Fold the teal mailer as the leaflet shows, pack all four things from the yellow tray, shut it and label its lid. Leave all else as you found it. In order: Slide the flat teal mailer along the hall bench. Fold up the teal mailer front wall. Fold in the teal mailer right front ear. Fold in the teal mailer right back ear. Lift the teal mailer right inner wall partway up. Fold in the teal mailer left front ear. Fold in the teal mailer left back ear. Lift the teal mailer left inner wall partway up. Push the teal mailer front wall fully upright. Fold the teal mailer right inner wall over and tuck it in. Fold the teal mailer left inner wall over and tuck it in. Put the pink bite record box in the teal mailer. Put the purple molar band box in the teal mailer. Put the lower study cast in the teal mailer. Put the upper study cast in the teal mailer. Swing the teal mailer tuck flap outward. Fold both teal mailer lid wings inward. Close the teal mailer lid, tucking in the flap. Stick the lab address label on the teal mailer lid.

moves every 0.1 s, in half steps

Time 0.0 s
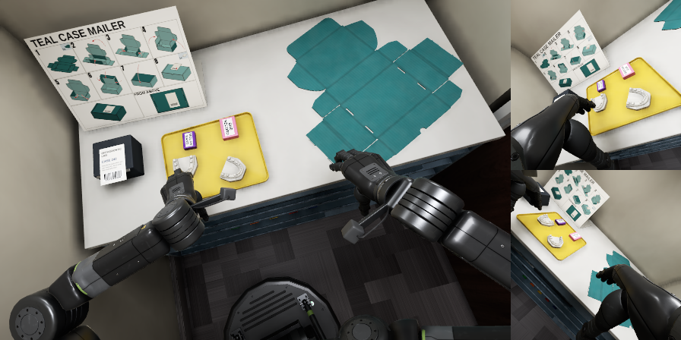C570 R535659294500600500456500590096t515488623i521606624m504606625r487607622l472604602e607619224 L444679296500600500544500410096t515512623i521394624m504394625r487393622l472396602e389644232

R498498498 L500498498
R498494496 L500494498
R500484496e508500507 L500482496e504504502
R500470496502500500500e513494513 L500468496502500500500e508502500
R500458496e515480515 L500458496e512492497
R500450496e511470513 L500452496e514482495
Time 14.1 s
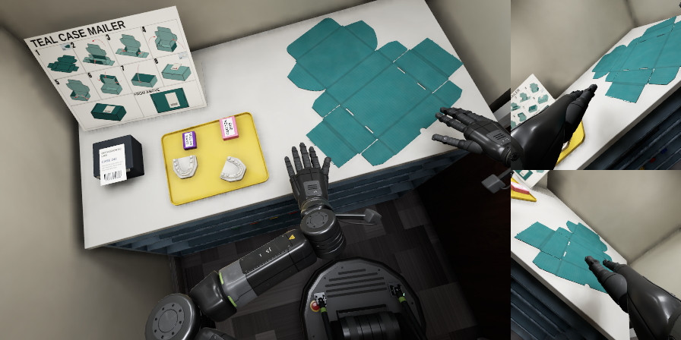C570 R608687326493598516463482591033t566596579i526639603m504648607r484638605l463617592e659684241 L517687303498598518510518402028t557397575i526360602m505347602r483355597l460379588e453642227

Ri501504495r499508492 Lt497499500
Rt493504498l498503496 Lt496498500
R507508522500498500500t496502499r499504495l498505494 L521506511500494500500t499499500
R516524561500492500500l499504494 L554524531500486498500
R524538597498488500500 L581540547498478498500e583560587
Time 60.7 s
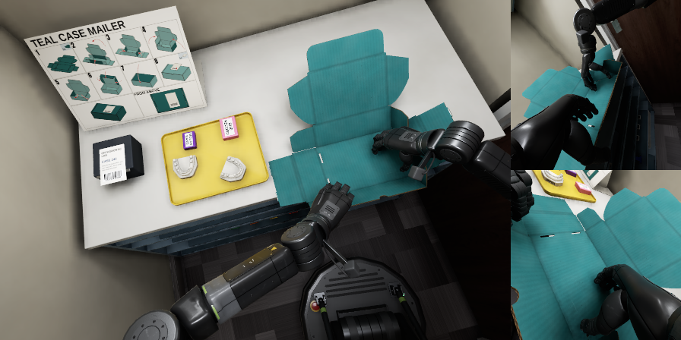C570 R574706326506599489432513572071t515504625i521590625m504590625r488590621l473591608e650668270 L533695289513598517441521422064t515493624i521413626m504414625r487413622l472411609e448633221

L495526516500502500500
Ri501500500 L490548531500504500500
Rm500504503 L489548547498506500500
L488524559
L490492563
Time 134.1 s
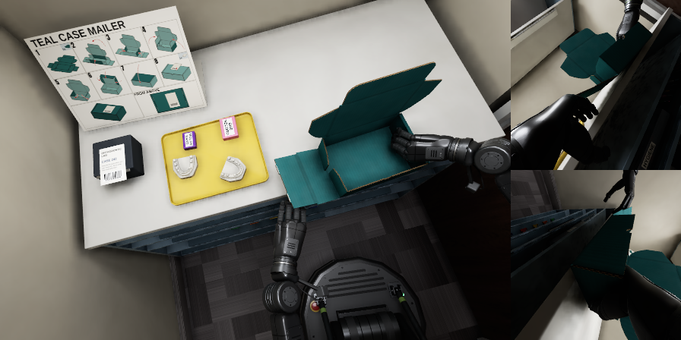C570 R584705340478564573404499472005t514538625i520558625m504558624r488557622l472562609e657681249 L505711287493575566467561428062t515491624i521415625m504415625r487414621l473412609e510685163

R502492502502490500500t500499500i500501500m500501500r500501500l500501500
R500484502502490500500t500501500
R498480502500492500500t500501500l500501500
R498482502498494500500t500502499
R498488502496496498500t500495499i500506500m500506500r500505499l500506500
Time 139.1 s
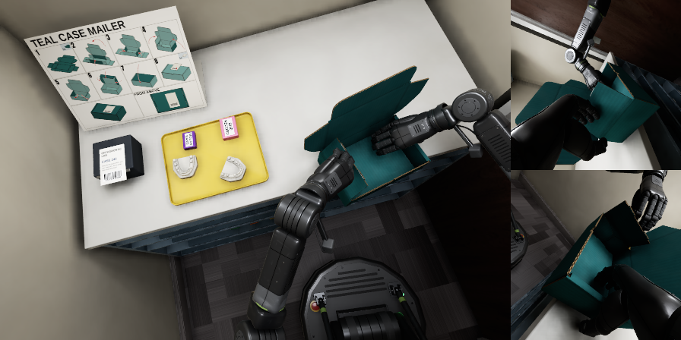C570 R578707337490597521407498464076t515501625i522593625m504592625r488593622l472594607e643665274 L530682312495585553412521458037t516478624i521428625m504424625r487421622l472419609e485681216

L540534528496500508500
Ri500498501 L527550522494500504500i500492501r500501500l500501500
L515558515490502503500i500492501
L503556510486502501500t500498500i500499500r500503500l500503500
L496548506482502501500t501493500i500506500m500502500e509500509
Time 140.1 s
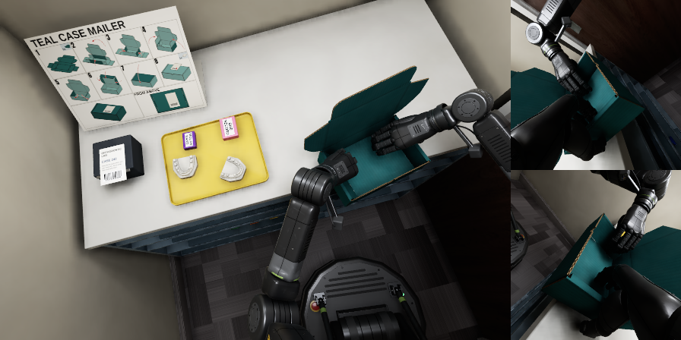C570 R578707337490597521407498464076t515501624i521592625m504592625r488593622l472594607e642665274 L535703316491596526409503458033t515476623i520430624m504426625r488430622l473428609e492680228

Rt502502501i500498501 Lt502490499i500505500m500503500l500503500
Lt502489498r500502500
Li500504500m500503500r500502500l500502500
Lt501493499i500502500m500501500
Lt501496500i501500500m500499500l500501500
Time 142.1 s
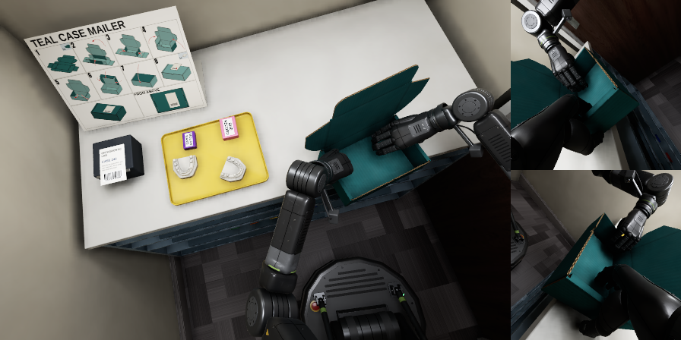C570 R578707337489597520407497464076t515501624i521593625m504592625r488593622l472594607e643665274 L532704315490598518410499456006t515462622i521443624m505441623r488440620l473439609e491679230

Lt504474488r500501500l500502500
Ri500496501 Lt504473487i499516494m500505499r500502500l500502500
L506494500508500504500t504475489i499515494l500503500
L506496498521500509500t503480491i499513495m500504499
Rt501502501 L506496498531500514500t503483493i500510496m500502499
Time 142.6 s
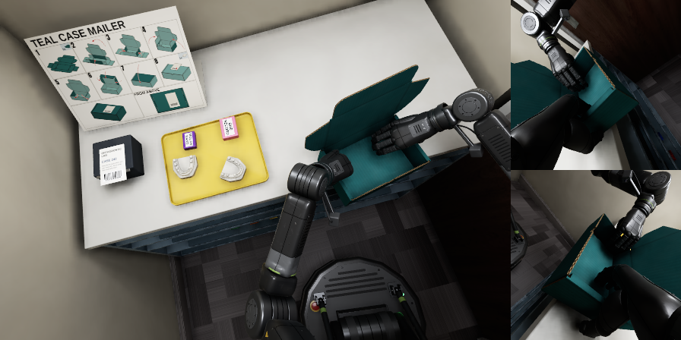C570 R578707337489597520407497464076t515501624i521592626m504592625r488593622l472594607e643665274 L532704315488596523410499456004t515462623i521444624m504442623r487442621l473442609e490680228

L506496496535500516500t502485494i499509497
L506496496535502518500t502487495i500508497m500501499
L506498496535502518500t501488496i500507498m500501500
L506498498535500516500i500506498e509520451
L506498496537500516500t500488496
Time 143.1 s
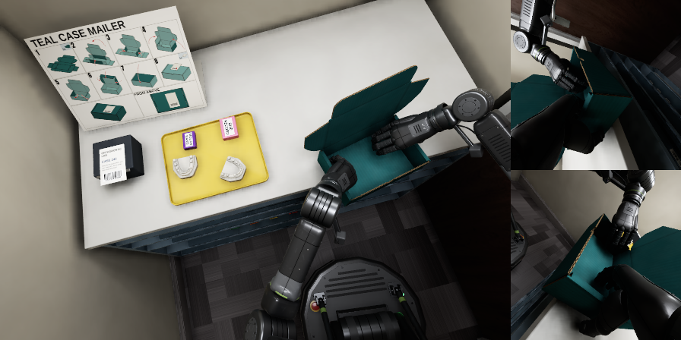C570 R578707337489597520407497464077t515501625i521593626m504592625r488593622l472594607e643665274 L532704315475583550410499457006t516464623i521444625m504442624r487442621l473443609e490684217

L506498496537500518500t500487496i499507498m500502499
Ri501495500 L504500498535500518500i499506498
L504500498529500514500t500488496
Lt499488496m500501500
hold
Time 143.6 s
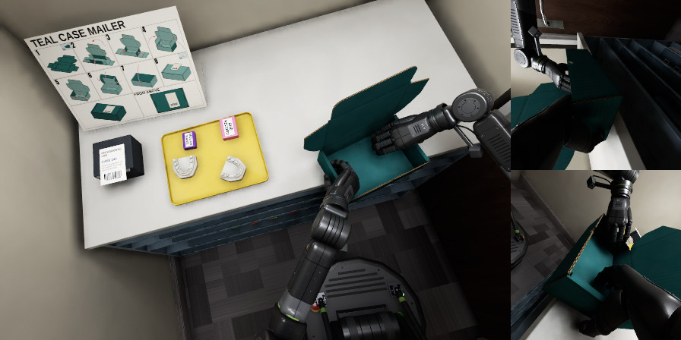C570 R578707337490597520407498464077t515501625i521593625m504592625r488593622l472594607e643665274 L533703315466565568410500456006t518464624i521444625m504443623r487443621l473443609e492687207

Rt500503500i501495501 Lt497488496
hold
R500518496502500498500 Li500505498
R502506494502492498500 Lt497488496m500502499
R504494494504484498500t501503500i501494500m500499500r500499500l500499500
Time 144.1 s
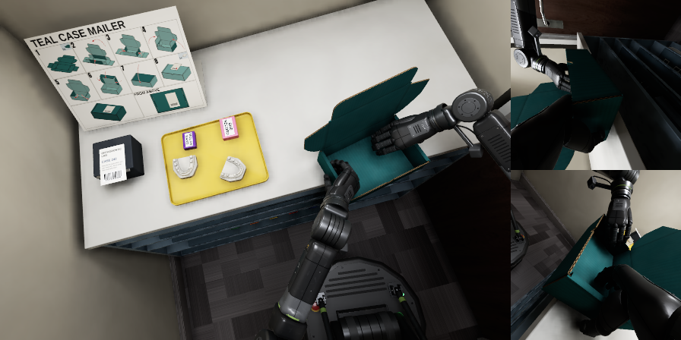C570 R578707337489597520407497462075t515502624i521591626m504592625r488593622l472594607e643665274 L533703315466566568410500456006t517464624i521444625m504443624r487443621l473443609e492687207

R506484496508484500500i501495500
R506476498510488501500t500501500i500497500m500497500r500498500l500498501 Lt497491497i499504499m500501500
R506478498512494503500t500506500i499498500r500497500l500498501 L502498498t497493498r500500501
R506486500512498505500t500503500i499499500m500498500l500495502 Li500503499
R508494500512500507500r500496500l500496501
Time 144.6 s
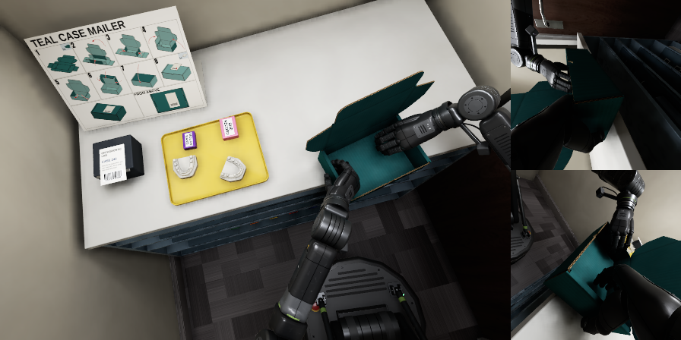C570 R579703337486595527411500454065t516508624i521586626m504589625r488590622l473591609e645665274 L533703316466565568410500456006t516464624i520443625m504443624r487442622l473443609e492687207

R506494502512500507500t500508500i500495500m500497500r500494500l500495500 Lt498492497i500504499r500501499
R506496500512500507500t499503500i500497500m500495500r500496500l500497500
R506496500512500505500t499504500i500496500m500495500r500495500l499500499
R506496500512500505500m500495500r500496500l499503498
R506496502512500507500t500504500i500496500m500495500r500495500l499501498
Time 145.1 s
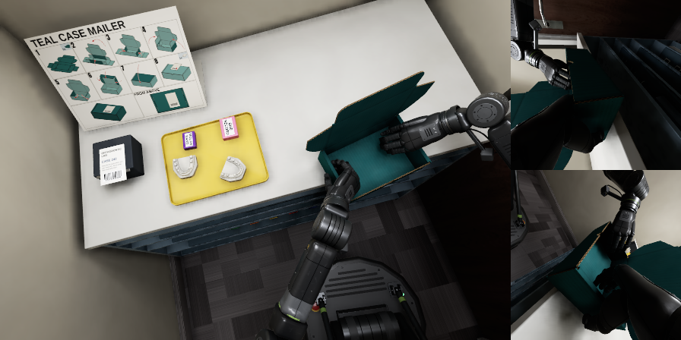C570 R581702338481591537411500454055t515512624i521581626m504584625r488583622l473582611e649668270 L533703316466565568410500456006t515464624i521443625m504443624r487442621l473443609e492687207

R506498502514500507500m500495500r500496500l499498498
R506500500514500507500t500504500i500495500m500495500r500495500l499500499
R506500500514500507500t500504500m500495500r500496500l499509499
R506498500515500509500t500506500i500496500m500498500r500494500l500501500
R506500500517500509500t501518497i500490498m500495499l500501500 Lt498492498i500505499m501502499r500500501
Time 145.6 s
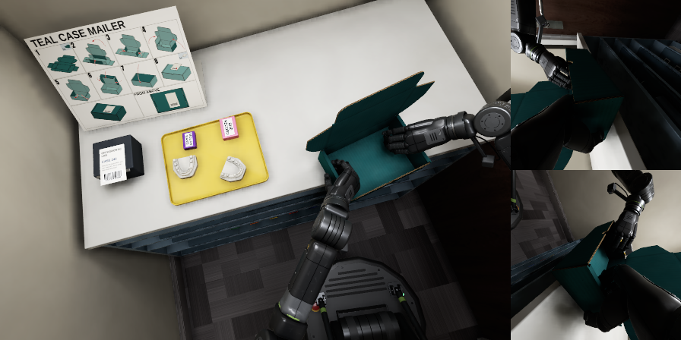C570 R582702339475584548411499454042t515519624i521575626m504576625r488576622l472587610e653672265 L533703316466565568410500456006t515464624i521443625m504443624r487442621l473443609e492687207

R506502500517500509500t500502500i500495500m500496500r500496500l500496500
R506502500517500509500t500501500i500497500m500495500r500497500l500493499
R504500500517500509500t500494501i500498501m500496501r500495500l500490499 Lm500502499r500502499
R506502500517500509500m500495500l500490500
R506504498516500507500t500502500i500499500m500499500l500492500
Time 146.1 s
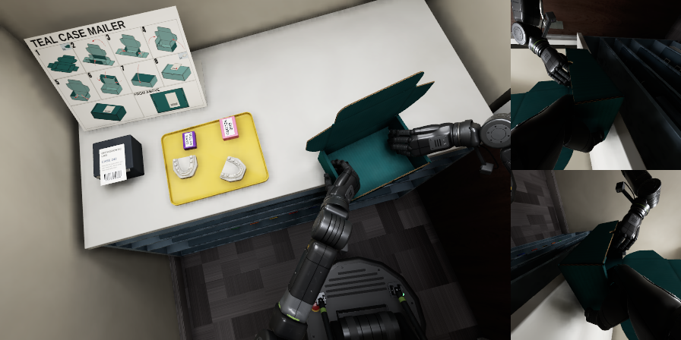C570 R583702340469575558411499454032t515523624i521568626m504570625r488569622l473576609e656675259 L533703316466565568410500456006t515464624i521444626m505443624r487443622l473443609e492687207

R504502498512500505500t501515497i500493498m500497499
Rt500504500i500499500m500498500
R500498500t500504499i500497499
Rt501510497i500494498m500495499
Rt500498501i500502500m501500500
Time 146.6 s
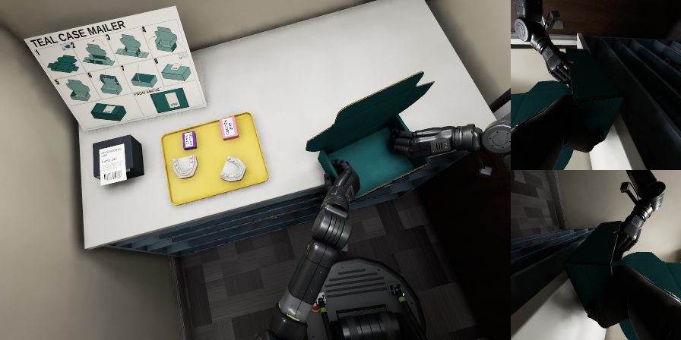C570 R583703340467570563411499454017t516532623i521562624m504566625r488568622l473570609e657677257 L533703315466565568410500456006t515464624i521444626m505443624r487443621l473443609e492687207

Rt499495502m500501501
Rt499493502i500503502m500499501r500497500l500497500
Ri500498501m500495500r500495500l500495500
Ri500496500r500495500l500495500
Ri500494500m500495500r500495500l500495500
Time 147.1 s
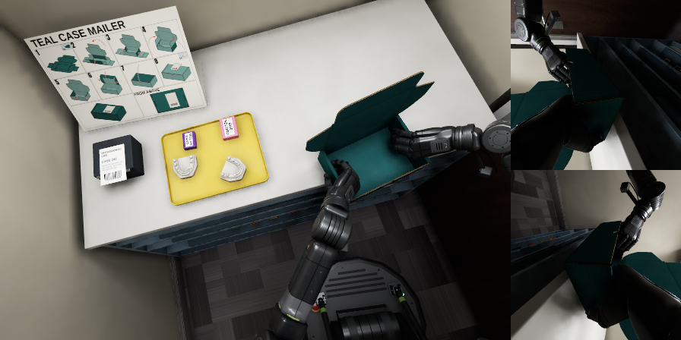C570 R583703340467570563411499454021t515526624i521563625m504562625r488563622l473565609e657677257 L533703315466565568410500456006t515464624i521444626m505443624r487443621l473443609e492687207

Ri500495500m500495500r500495500l500495500
Ri500495500m500495500r500495500l500495500
Ri500494500m500495500r500495500l500495500
Ri500495500m500495500r500495500l500495500
Ri500494500m500495500r500495500l500495500 Lt499491497i500505498r501500500
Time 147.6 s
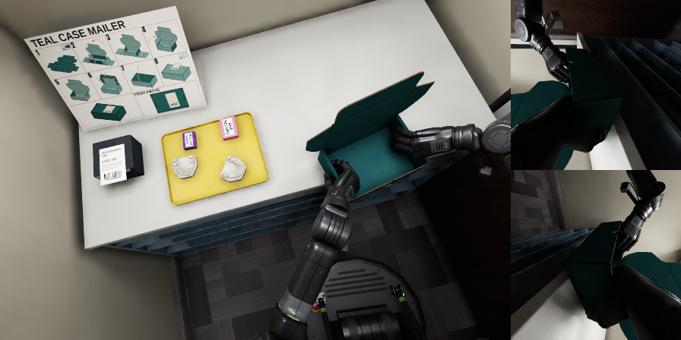C570 R583703340467570563411499454014t515526624i521555626m504555626r488556622l473558609e657677257 L533703316466565568410500456006t515464624i521444626m505443624r487443621l473443609e492687207

Rt500505499i500498499m500499499r500494500l500494500
Rt501510498i500496498m500499498
Rt501515496i500494497m500498498
Rt501516495i499492496m500497498r500496498 Lt499491497i499506498m500503499
Rt501514496i499493497 Lt499492497i499505498m500502499r499500500
Rt501514496i499492497m500496499r501495498l500499500
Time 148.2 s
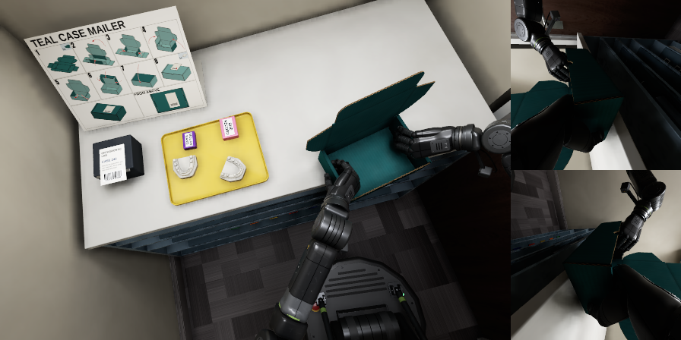C570 R583703340467570563411500454005t515532623i521552625m504553624r487552622l473552609e657677257 L533703316466565568410500456006t515464624i521444626m504443624r488442622l473443609e492687207

hold
hold
Rl501498499
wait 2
R492484498502498502500 L490484505500502500500t500491497i500506498m500503499
R482472499504496504500 L479474513500504500500t500490497
R460474508504502504500 L458476529500508500500
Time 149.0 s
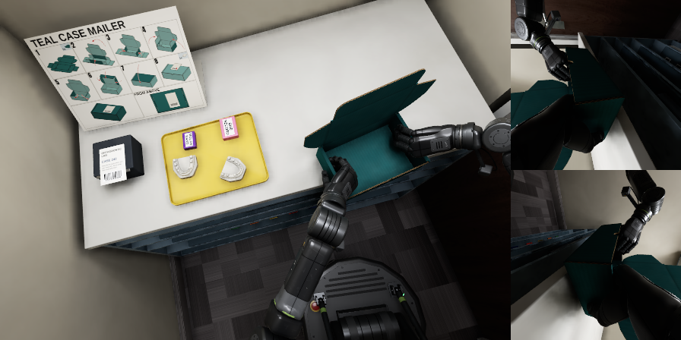C570 R581699340465568564412500453005t515532624i520552625m504552625r488551622l473551609e656676258 L530700317468565569409499458006t515464624i521444625m504443624r487442622l473443609e490685209

R443486518500508502500t501515495l499500500 L440490540498510500500r501502499
R429492524500512502500 L429496546500512500500
R425494525500512502500 L427498547500512498500e442456530
R425496523500512502500 L427498547500512498500
R425496523500512500500l501499500e452484529 L429498546500512500500t500488496
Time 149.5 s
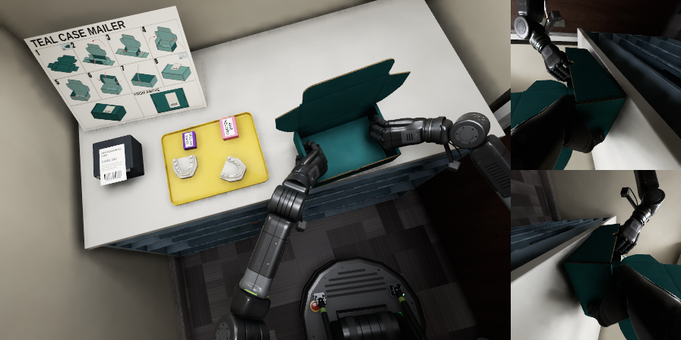C570 R565698347471568567408499462005t515531624i520551625m504551625r488550622l472551609e644675263 L512700330475565571406499467006t515465624i521445625m504444623r488443621l473443609e475675217

R433498520500512500500e464478532 L436498542500510500500t500486495m500503498
R445504515500510502500e474478528 L448502535500508500500t500484495i500506498
R464514508e481490513 L469512524500506500500
R484518501500502502500 L487520511
R496512496 L502516500500502500500
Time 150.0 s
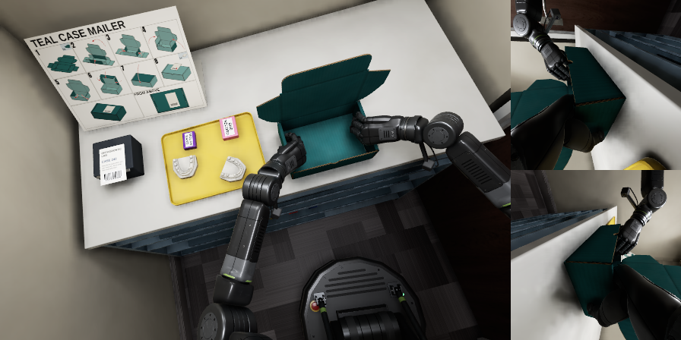C570 R555701351476568569405499467005t515532624i520551625m504551625r488550622l472551609e638672268 L502703337478565573404499472005t515464624i521444625m504444623r488443621l473443609e469668222

Ri500494497 Lt500484494i499507497
Rt500516495 L508502498
hold
hold
L508502498
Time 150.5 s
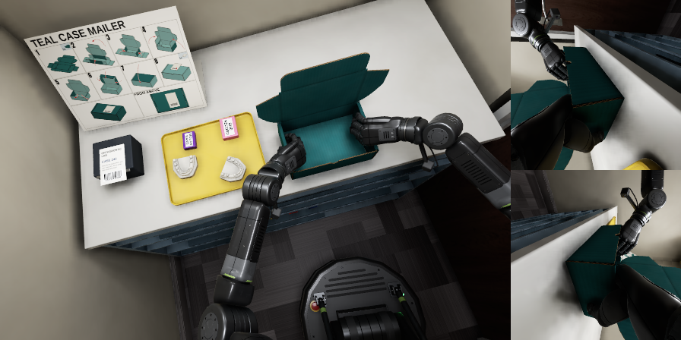C570 R555702350476568569405499467005t515532624i521552624m504552625r488550622l472551609e638672268 L502703337478565573404499472005t515464624i520445625m504444623r488443621l473443609e469668222

L508508498
L508514498
L508518496
L506522496t500485495i500506498
R498498498 L506526496
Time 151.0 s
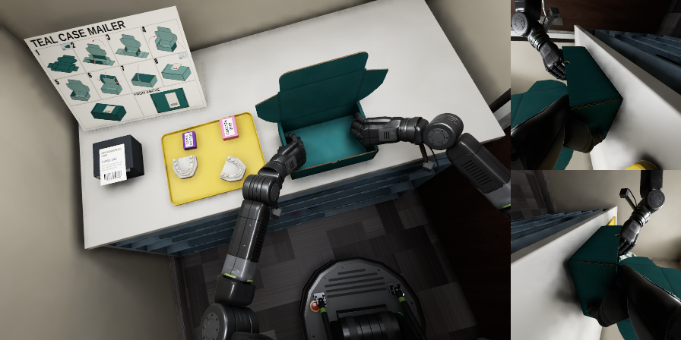C570 R555701350476568569405499467005t515532624i521552624m504552625r488551622l472551609e638672268 L502704337479566572404500472005t514464624i520445625m504444623r488443621l473443609e470668223

L506530496
L506532496t503483494i500508497m500501501
L506532496502502502500
Ri500495499m501496498l501498499 L506532496
L506532496
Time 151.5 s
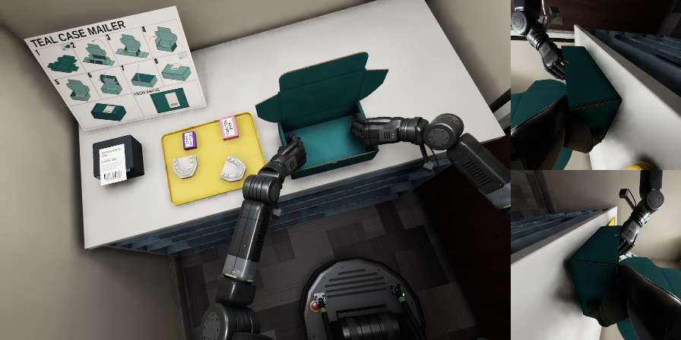C570 R555701350476568569406499467005t515532624i521552625m504552625r488551622l472551609e638672268 L502705337478566572404500472005t513464624i520445625m504443624r488443621l473443609e470668223

Ri499494498
L506532496
hold
Rl502499500
Rt500512497i500496499m500498499r500497499l501499500 Lt503487496i500506498
R496500502500502500500t500504499i500499499m500499499r500499500l500499500 L502526500500504500500t501496499i500502500m500501500
R496500506498504500500t500499500i500501500m500501500r500501500l499500500 L500520504498506500500t500501500i500499500m500499500r500499500l500499500
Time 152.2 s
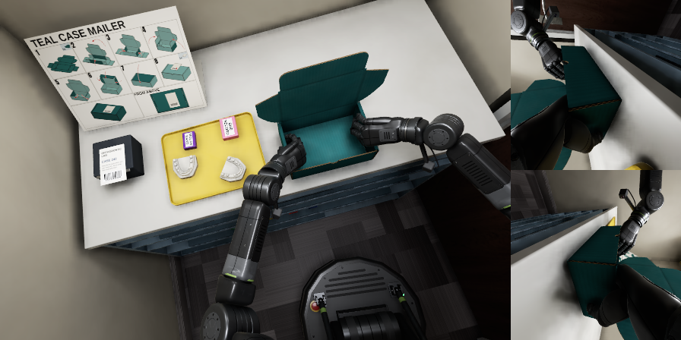C570 R555701350476568569405499468006t515531624i521552625m505552625r487551623l473551609e638672268 L502705337479567571404500472006t512465624i520445625m504443624r488443621l473443609e470668224

R496500508498504500500t500499500l499502500 L498514508498506500500i500498500m500498500r500498500l500498500
R496500508498506500500t500501500 L495508510498504500500t501498500i500500499m500499500r500499500l500499500
R498500506498506500500t500500499i500501500m500501500r500501500l500501500 L495500510498504498500t501499500i500499500m500499500r500499500
R500500504498506500500t500498500i500503500m500503500r500503500l501503500 L494492508496504498500t501501499i500497500m500497500r500497500l500498500
R502498502498504500500t500492500i500513500m500512500r500510499l500512500 L498484504496504498500t502507499i500491500m500492500r500492500l500492500
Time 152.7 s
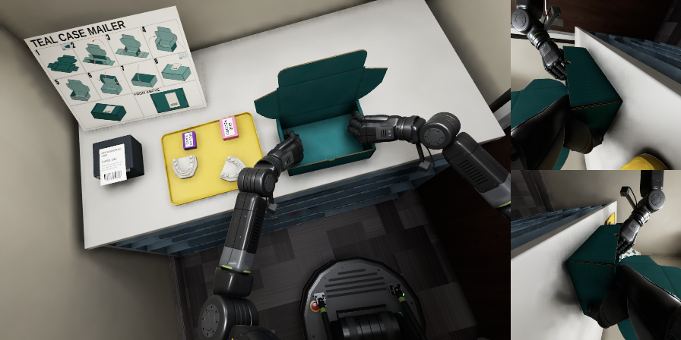C570 R554702352479570569404499472010t515529624i521554625m505554625r487553623l472553609e636672269 L501705339482571568403500475010t512467624i520443625m504441624r488441621l473441609e470666227

R504494500498504500500t500497500i500510499m500508500r500508499l499508500 L500474502496504498500t502502500i500497501m500498501r500497500l500495500
R506476492496502498500t500494500i500511500m500511500r500513500l500512500 L502458492494502498500t502506501i500493501m500494501r500494501l500492500
R507456486496500498500t500499500i500504500m499505500r500508500 L505440484494502498500t501503500
R511438477494500498500t500495501i500506501m499507501r500509500l500509500 L507430476492500498500t501506500i500492500m500493500r500493500l500492500
R512434471490500497500t500498501l500506500e525480517 L508432471490500499500t501500500i501499500m500499500r500499500l499499500
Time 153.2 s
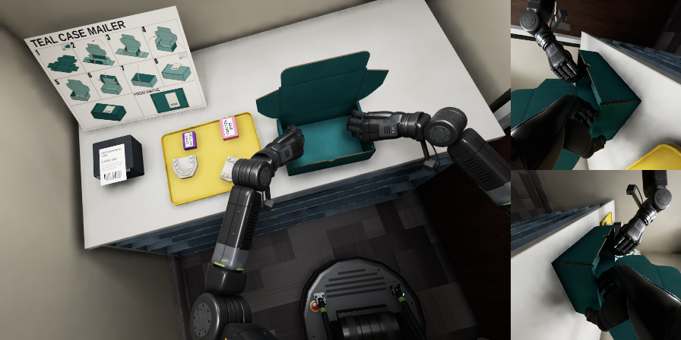C570 R555696350481572567404499473029t515523624i521567625m504566625r487567622l472568610e638671270 L501696338484574565403500477024t514473624i520434626m504434625r488433622l473431609e466662228

R514432465488500497500t500497500i500505500m500506500r500505500l500506500 L508432467488500497500t501505500i501495500m500495500r500495500l499495500
R520436461484500497500t500501500m500503500 L508436461486500497500t500502500i500498500m500498500r500498500l500498500
R531440452480504499500t500499500i500504500m500504500r500503500l500504500 L507454449482500495500t500507500i500493500m500493500r500493500l500493500
R543440449478512501500t500499500r500503500 L506470438476500493500t500502500i500499500m500498500r500498500l500498500
R555450455478522507500t500498500l500502500 L501482424471498492500t500506500i500494500m500494500r500494500l500494500
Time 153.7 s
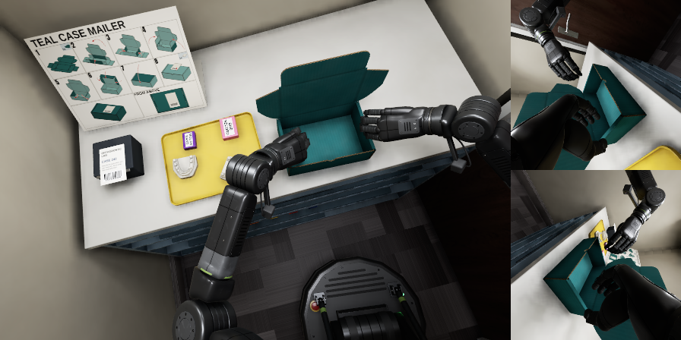C570 R562679339484581556403497477039t515520624i521574625m504574625r487574622l472576610e645667272 L502682326487584553403500476038t515479624i521427626m504426625r488426622l472424609e460655226

R564460466479528513500i500501500m500502500r500502500l500502500 L497486414467498492500t500502500i500499500m500499500r500499500l500499500
R569470476481532515500 L490490408463498490500t500507500i500493500m500494500r500493500l500494500
R567476482483534517500t500499500i500501500 L488492407461498490500t500502500i500499500m500499500r500499500l500499500
R565480486485534517500 L484494403459496488500t500506500i500494500m500494500r500494500l500494500
R565482488485534517500 L484494399459496488500t500502500i500499500m500498500r500499500l500498500
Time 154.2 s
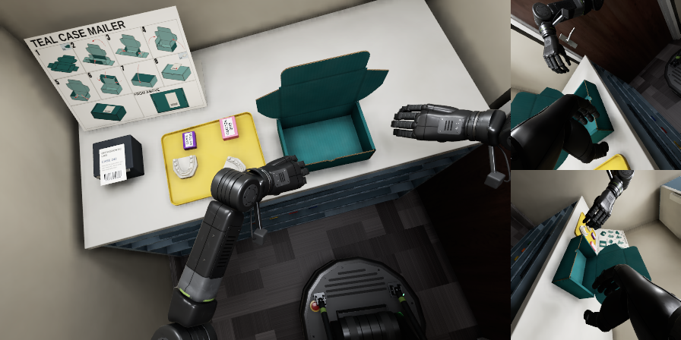C570 R576672333487587547401483503042t515518624i521575625m504576626r487576622l472578610e656671265 L500680304493596528403500475048t515485624i521422626m504422625r488421622l472420609e452648216

R563484488487534517500 L482494399461496488500t500507500i500493500m500493500r500493500l500493500
R564488490487536517500t500499500 L482496407463498490500t500506500i500494500m500494500r500494500l500494500
R564490492487536517500e522520459 L490496440476498493500
R562490492487534517500 L497498476
R564492494487536517500
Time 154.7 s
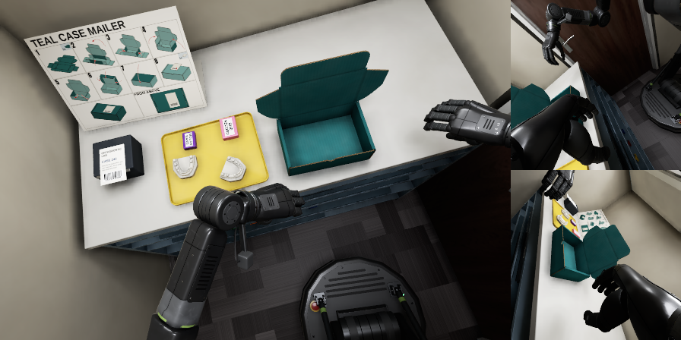C570 R593669330486591540412470538043t515518624i521575625m504576626r487576622l472578610e664675255 L496680283500600501404500472063t515492624i521414626m504414625r488414622l472411609e447641207

R564494496489536517500
R564494496489536517500
R562494494489534517500i500501500m500501500r500501500l500501500
R562496494487534517500
R562498496487536517500
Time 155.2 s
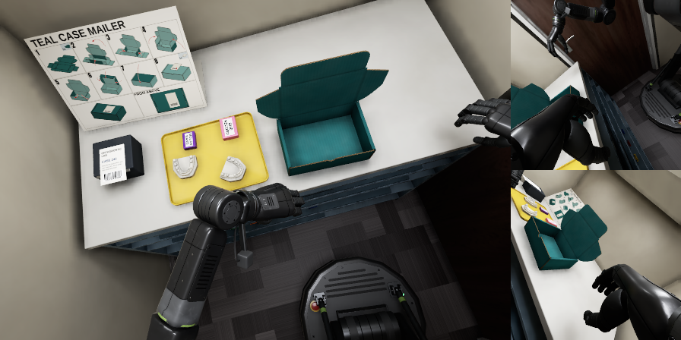C570 R609668328484592535434464565044t515518624i521576625m504576626r487577622l472579610e668678245 L496680283500600501404500472064t514492624i521414626m504414625r488413622l472411609e447641207

R562498498489536517500e498516468
R558498498489534517500
R538500498493520510500
hold
R502498500500502500500
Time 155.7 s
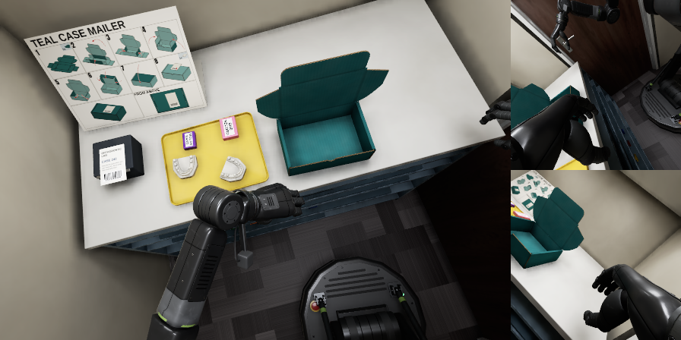C570 R620668327481593532454463581044t515517624i521576625m504577626r487577622l472579610e668681240 L496680283500600501404500472064t514492624i521414626m504414625r488413622l472411609e447641207

L502500500
hold
R500500500
hold
hold
R502498498 L502498496
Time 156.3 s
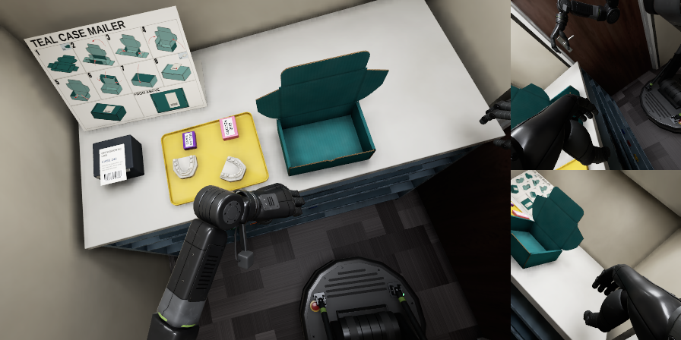C570 R620668328481593532454463581044t515517624i521576625m504577626r487577622l472579610e668681240 L496680283500600501404500472064t514492624i521414626m504414625r488413622l472411609e448641207

hold
hold
hold
hold
B504506498
B512517494
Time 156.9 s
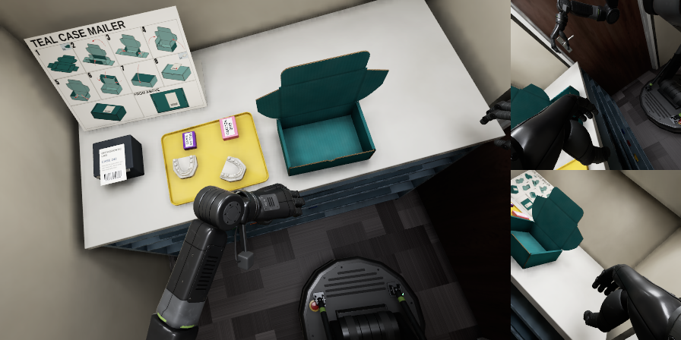C570 R620668327481593532455462581044t515517624i521576625m504577626r487577622l472579610e667681240 L496679283499600501404500472064t514492624i521414626m504414625r488413622l472411609e447641207

L496500502 B521529490
L486504507498500498500 B527539487
B532545485
B534549484
B534548484
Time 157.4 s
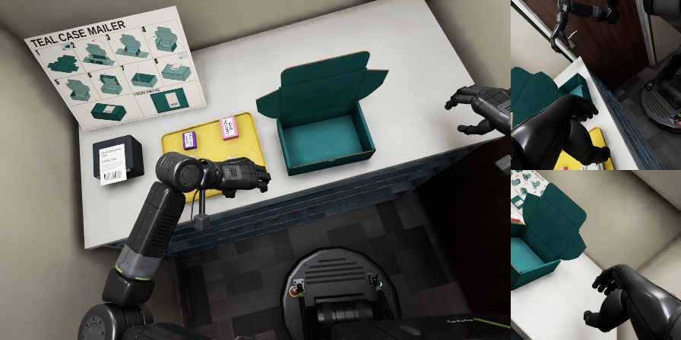C570 R600668339483593533459463583044t515517624i521576625m504577626r487577622l472579610e646681248 L474680301500600500403500477064t515492624i521414626m504414625r488413622l472411609e425641226

B532545485
B527538487
B520528491
R510498495 B512518494
hold
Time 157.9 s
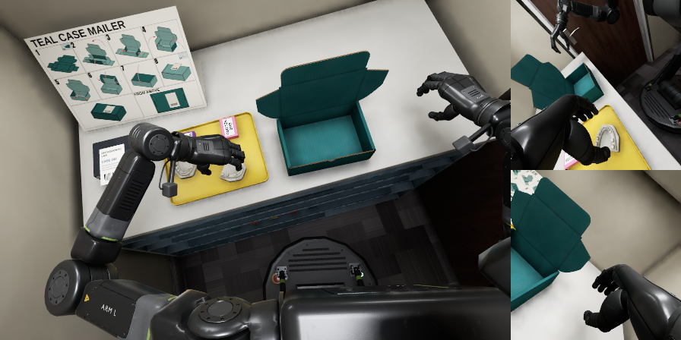C570 R588668348485593533462463585044t515517624i521576625m504577626r487577622l472579610e629681255 L460680314500600500402500481064t514492624i521414626m504414625r488413622l472411609e406641243

hold
hold
hold
hold
hold
